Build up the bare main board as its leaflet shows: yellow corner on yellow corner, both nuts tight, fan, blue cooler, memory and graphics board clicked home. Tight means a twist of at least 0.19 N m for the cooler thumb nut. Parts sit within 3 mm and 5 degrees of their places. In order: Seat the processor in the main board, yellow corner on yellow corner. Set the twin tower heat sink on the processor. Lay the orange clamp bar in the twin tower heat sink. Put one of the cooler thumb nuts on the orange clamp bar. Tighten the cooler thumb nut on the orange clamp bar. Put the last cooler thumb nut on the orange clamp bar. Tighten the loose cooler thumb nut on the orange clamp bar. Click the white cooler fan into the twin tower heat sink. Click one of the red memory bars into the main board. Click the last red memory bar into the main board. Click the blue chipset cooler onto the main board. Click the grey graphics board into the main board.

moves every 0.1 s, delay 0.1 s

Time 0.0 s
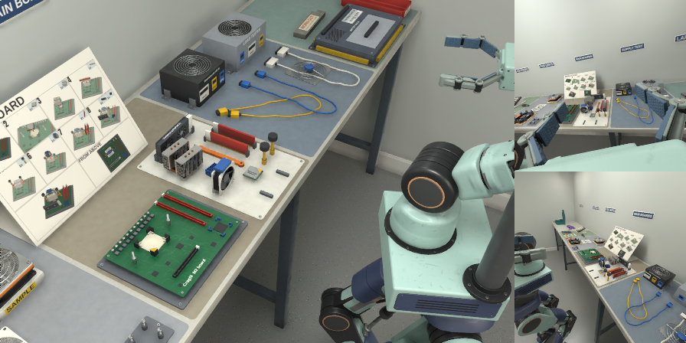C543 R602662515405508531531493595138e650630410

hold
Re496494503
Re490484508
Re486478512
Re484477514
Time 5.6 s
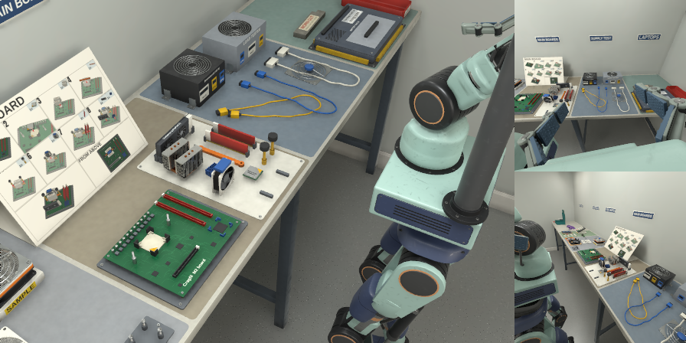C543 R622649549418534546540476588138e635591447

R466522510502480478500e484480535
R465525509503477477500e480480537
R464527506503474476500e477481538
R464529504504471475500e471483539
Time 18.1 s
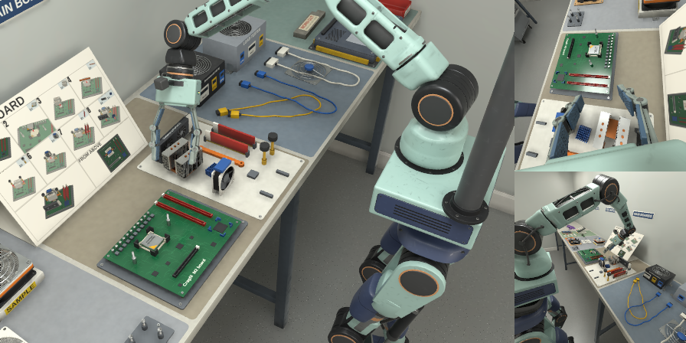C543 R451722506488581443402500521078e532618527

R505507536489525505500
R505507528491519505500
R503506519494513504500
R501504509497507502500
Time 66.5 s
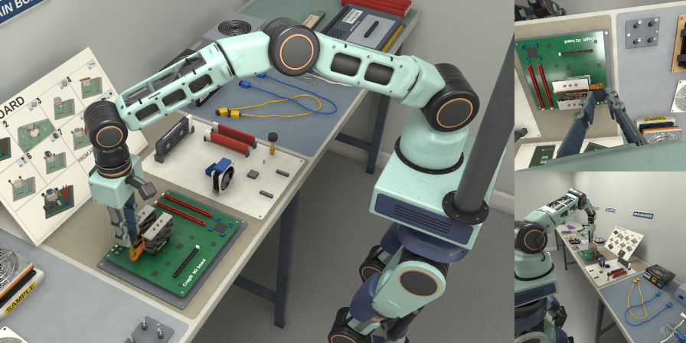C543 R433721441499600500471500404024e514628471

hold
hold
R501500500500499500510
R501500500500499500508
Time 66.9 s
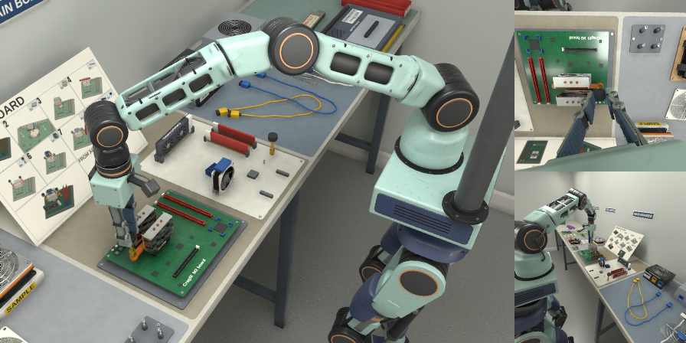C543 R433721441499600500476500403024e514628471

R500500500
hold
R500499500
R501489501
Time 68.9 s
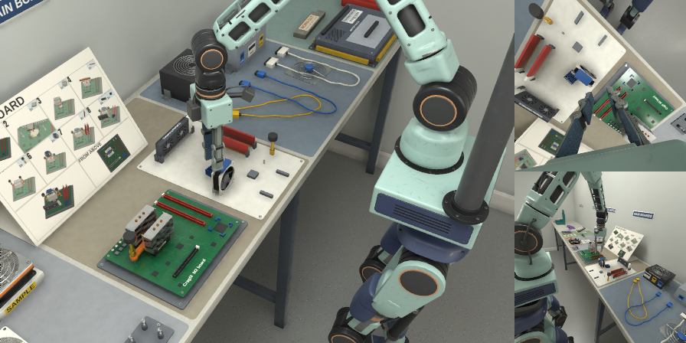C543 R477715495499600500547501412032e546592505

R532509541501484500500
R533510542501485499500
R532510541500485499500
R532510541500484499500
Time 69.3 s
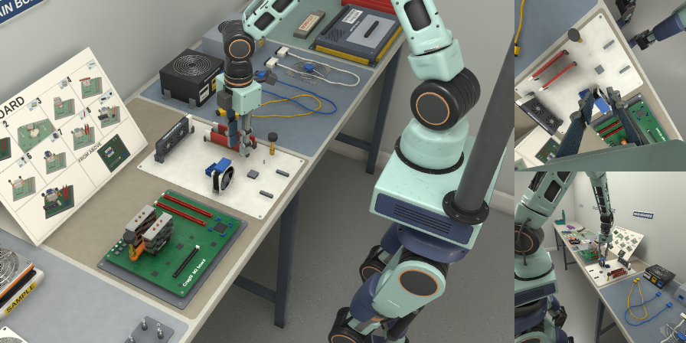C543 R491719513499600500566501425032e555589513

R533509540501485500500
R532510540501485500500
R531511539500485499500
R524511531500488499500
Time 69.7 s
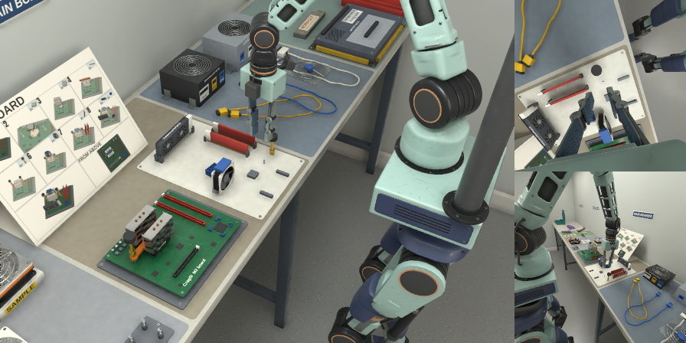C543 R505724531499600500582501443032e564589521

R516511520501493500500e509505514
R508507510501496500500e504504508
hold
hold
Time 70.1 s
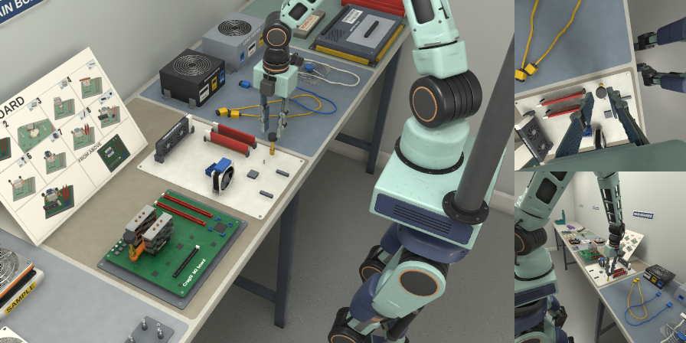C543 R512727538499600500587501451032e569591528

hold
R501506499
R501512499500501499500
R501511499
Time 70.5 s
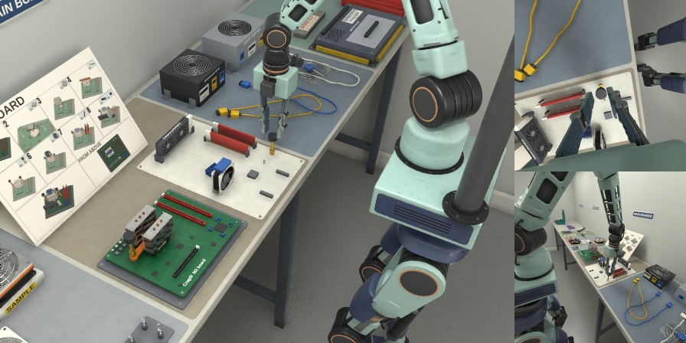C543 R512729538499600500587501451032e568591528

R500506499
hold
R500501500
hold
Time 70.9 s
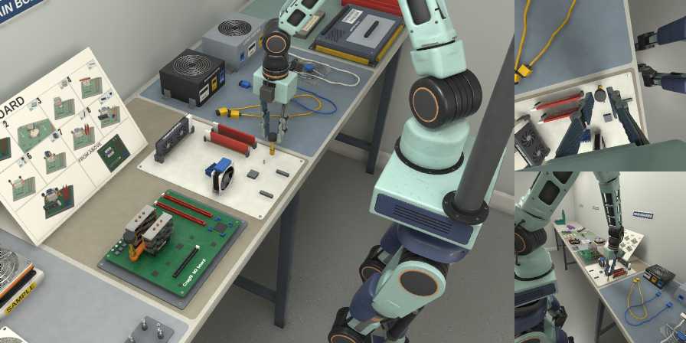C543 R512732538500600500587500451032e566592529

R500500500500500500479
hold
hold
hold
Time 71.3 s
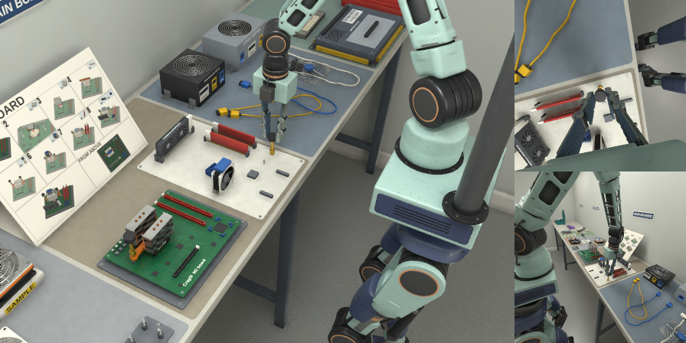C543 R512732538500600500587500451025e566592529

hold
hold
hold
hold
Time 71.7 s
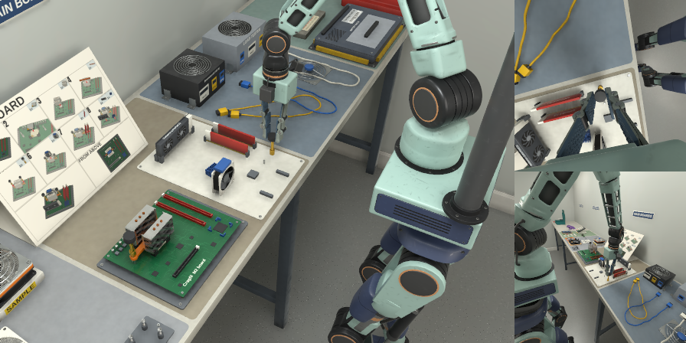C543 R512732538500600500587500451024e566592529

R500487500
R499473499500499500500
R496461495500496500500
R491455490500492500500
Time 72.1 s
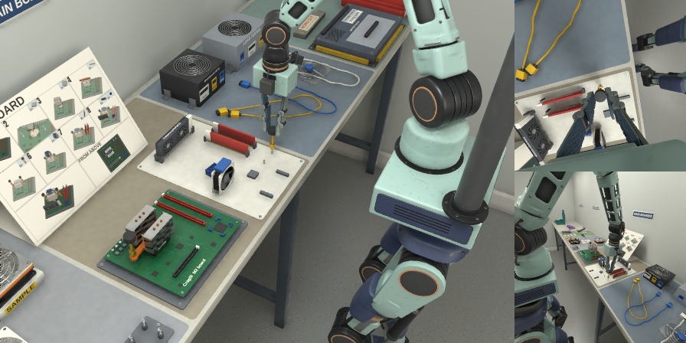C543 R512724537500600501588501452024e569590526

R484456483500486500500
R478461476500479500500
R472472469500473499500
R467481464499469499500
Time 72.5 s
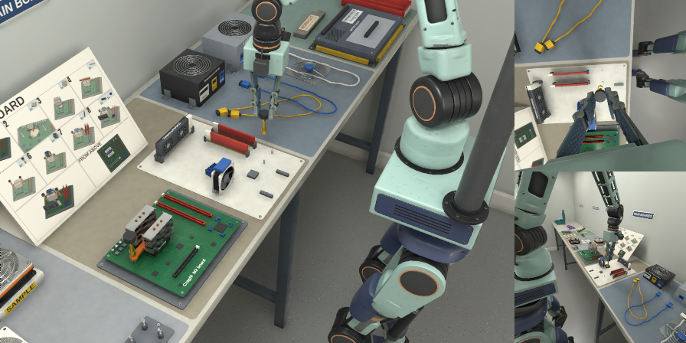C543 R504706529499600502597501475024e574584518

R465491462499467500500
R465498462499466501500
R465503461499466501500
R465507461500467500500
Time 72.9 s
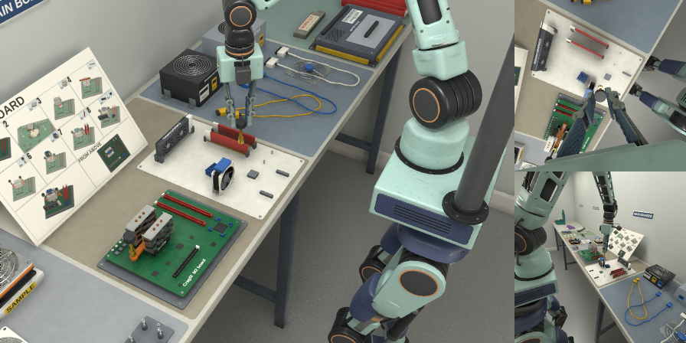C543 R489703513500600501597500525024e566587519

R465510462500467500500e464524509
R465511462500467501500
R465511462499467501500
R465512461499467501500
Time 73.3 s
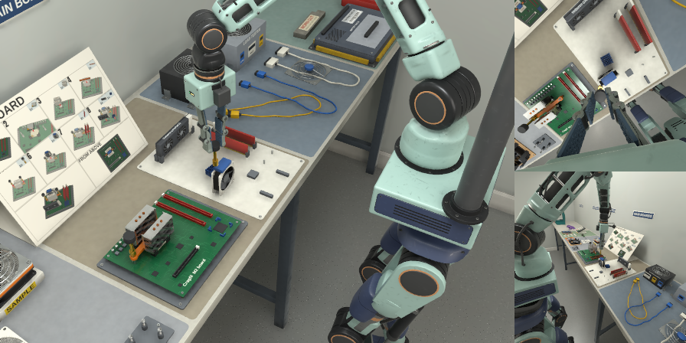C543 R474707496500600501573499569024e550597523

R465512461500467501500
R466512462500467501500
R467512463499468501500
R469513466499470501500
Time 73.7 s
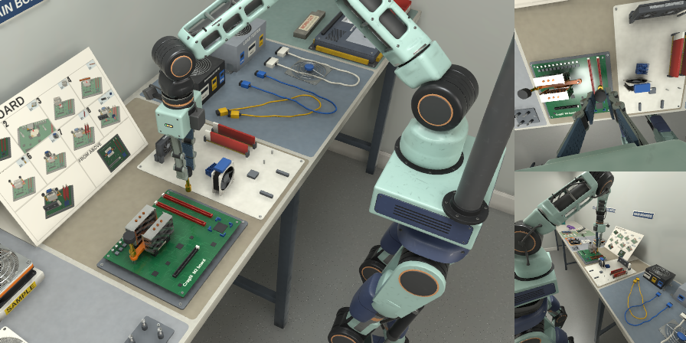C543 R458712479500600501531499595024e533610519

R476511474500477501500
R483509482500484501500
R492505491500492501500
hold
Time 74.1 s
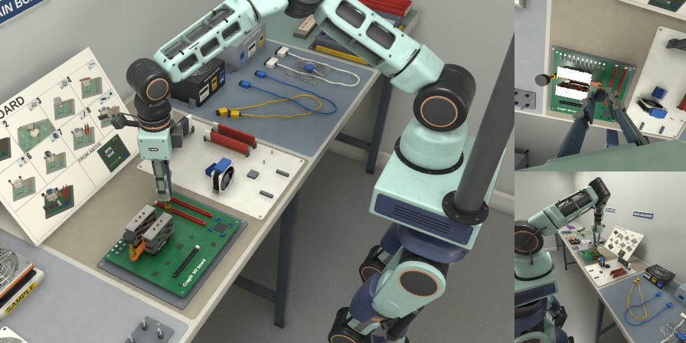C543 R449717469500600501500499600024e522621512

hold
hold
hold
R500502500
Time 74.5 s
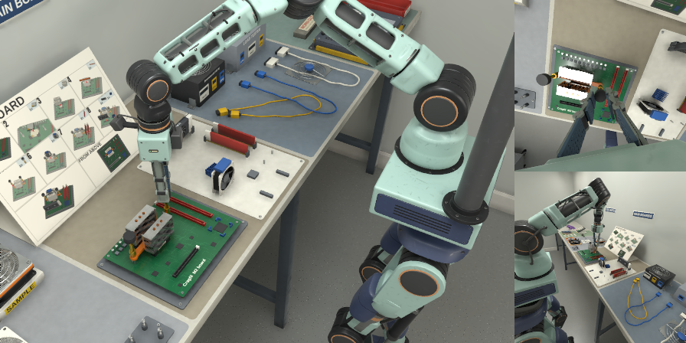C543 R449717469499600501499499600024e522621512

R500505500
R500506500
R500505500
R500505501
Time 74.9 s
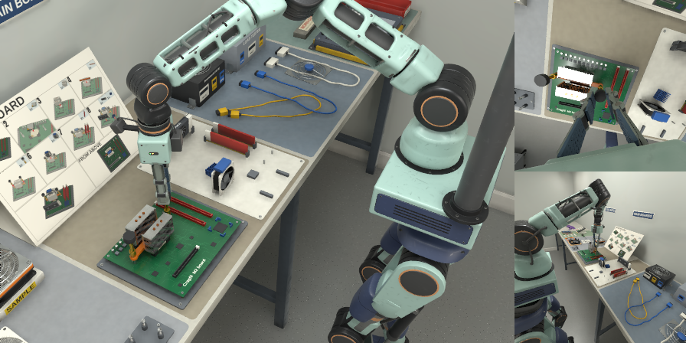C543 R449719468499600500500500600024e521622512

R500504500
hold
hold
R500500501500524500500
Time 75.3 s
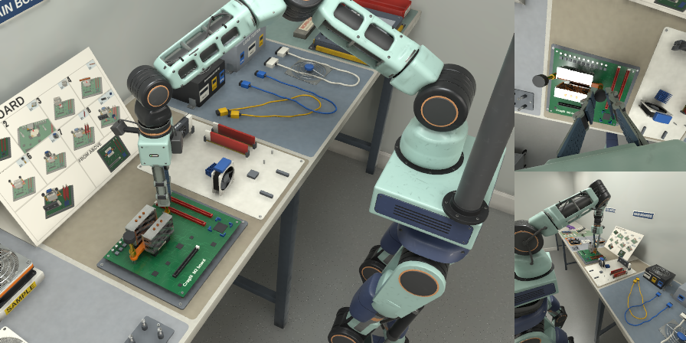C543 R449720468499600500500500600024e521623512

R500500501500549500500e502492493
R500500500501558500500
R500500500500557500500
R500500500500559501500
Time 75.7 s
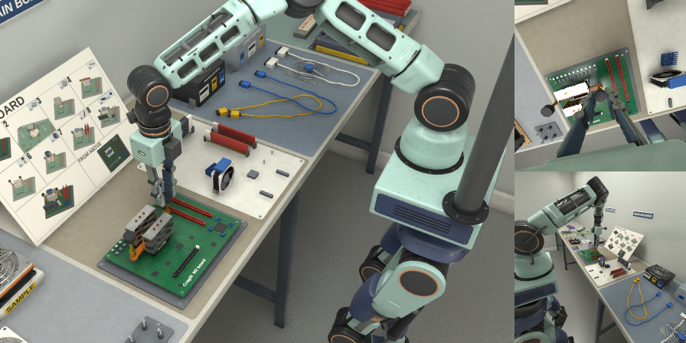C543 R449720469499600500562500579024e522620509

R500500500501559500500
R499500500500558500500
R499500499501557501500e502492488
R499500499501558501500
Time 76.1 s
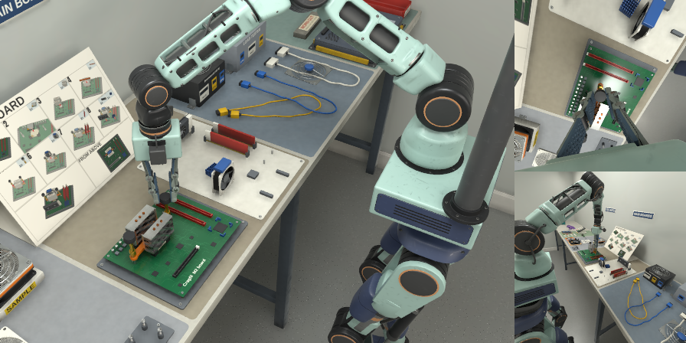C543 R449720469499600500600501502024e523615503

R499500499500558501500
R499500499500559501500
R499500499500558501500
R498500499500557501500
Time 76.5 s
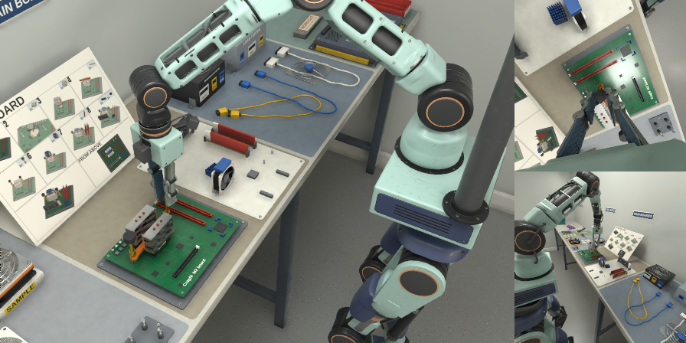C543 R449720469499600501566501425024e523612497

R498500499500558501500
R498500499500558501500
R498500499500558501500
R498500499500558501500
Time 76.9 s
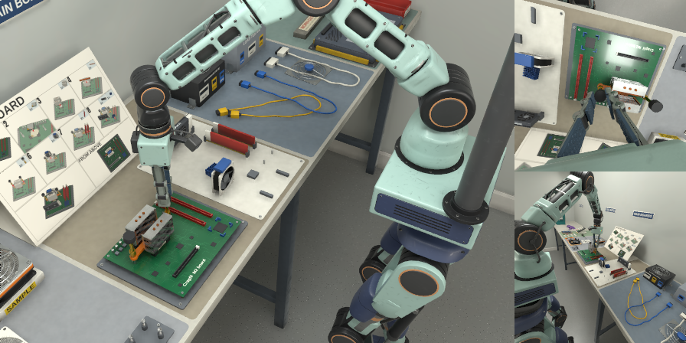C543 R449720469500600500486500401024e524609490

R498500499500559501500
R498500499500558501500
R498500499500558501500
R498500499500559501500
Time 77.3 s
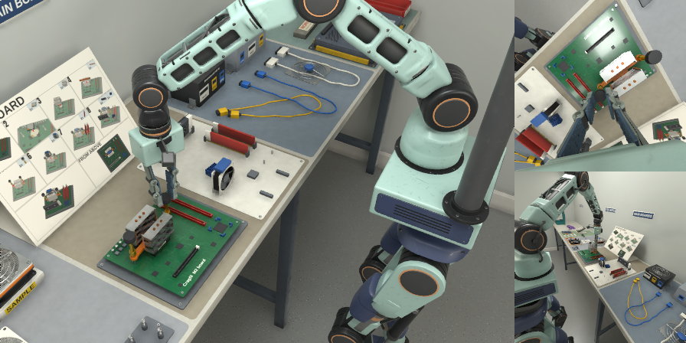C543 R449720469500600500415500447024e525608482

R498500499500558501500
R499500499500558501500
R499500499500558501500e502499487
R499500499500558501500
